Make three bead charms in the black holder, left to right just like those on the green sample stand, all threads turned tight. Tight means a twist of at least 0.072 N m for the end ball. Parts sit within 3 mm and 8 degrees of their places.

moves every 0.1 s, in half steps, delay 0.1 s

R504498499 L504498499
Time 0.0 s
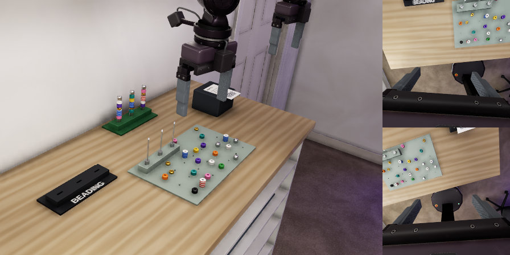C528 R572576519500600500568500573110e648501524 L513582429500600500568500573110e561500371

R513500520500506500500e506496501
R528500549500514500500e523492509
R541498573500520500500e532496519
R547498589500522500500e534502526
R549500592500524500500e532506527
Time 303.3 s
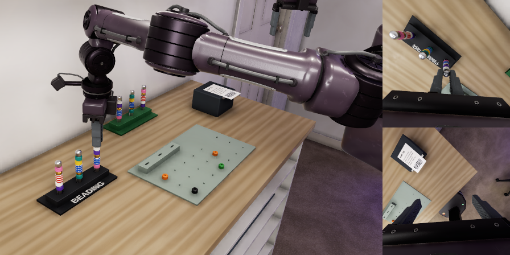C528 R585575562500600500597500524110e650503522 L455628460500600500497500600014e499544403

L504500499500528500495
L504500499501558502500e502490511
L504500499501590502500
L504500499500606500500
L503500501500608500500
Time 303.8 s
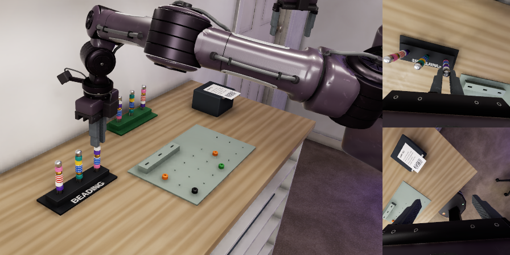C528 R585575562500600500597500524110e650503522 L455628460500600500549500587014e499542403

L503500501500608500500e506480516
L503500501500608500500
L503500498500608500500
L503500498500610500500
L504500499500610500500e501502509
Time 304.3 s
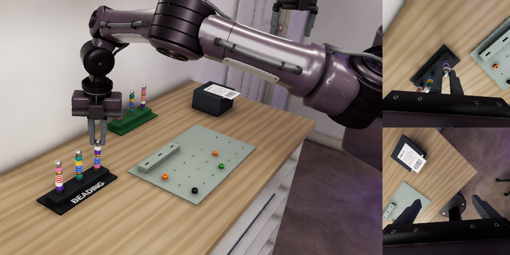C528 R585575562500600500597500524110e650503522 L455629460500600500600500502014e500537404

L504500499500608500500
L503500498500608500500e500506507
L503500498500610500500
L503500498500608500500e501502509
L502500499501608502500
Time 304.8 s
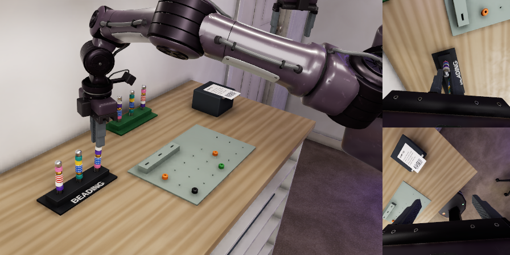C528 R585575562500600500597500524110e650503522 L455629461501600500552500414014e500536405

L502500499500608500500e500506507
L502500499500610500500
L503500498500610500500e501502509
L503498498500610500500e501506504
L504498499502608499500
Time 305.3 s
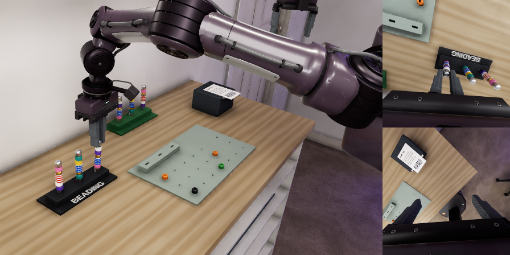C528 R585576562500600500597500524110e650503522 L455629460500600499452500412014e500536405

L503498501502608499500e499506510
L503498501500610500500
L503498498500610500500e501502509
L503498498500608500500
L503498498500608500500e500504507
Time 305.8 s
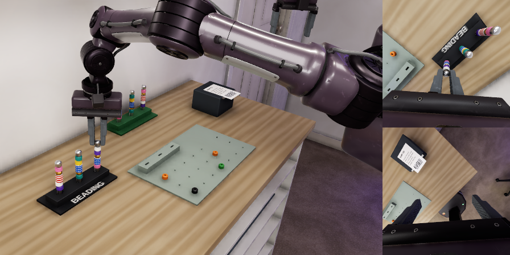C528 R585575562500600500597500524110e650503522 L455629461500600499400500497014e500536405

L504498499502608499500
L503498498502608499500
L503498498500576500500
L504498499500532500500
hold
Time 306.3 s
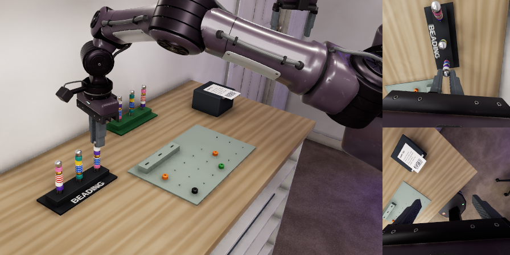C528 R585575562500600500597500524110e650503522 L455629460500600500432500574014e501535405

hold
L503498498500500500510
L503498498500500500508
hold
hold
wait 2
